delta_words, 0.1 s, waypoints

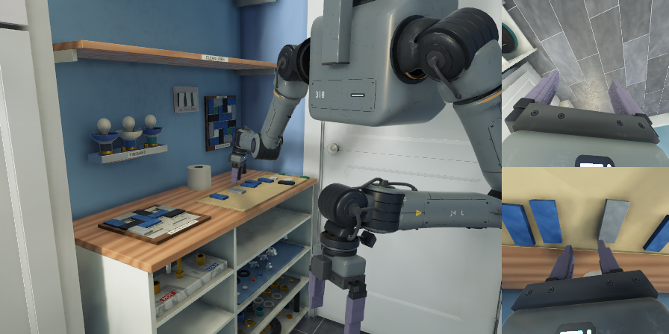R -71 412 1658, -15 99 6, -29 1 -96, 45. L 151 410 601, -6 100 -8, 44 -5 -90, 94. Base. Camera 465, 0 21 98, 100 0 0

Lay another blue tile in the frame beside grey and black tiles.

R right 29 up 1 away 37 cw 7 open 1 L left 1 down 1 B500500500
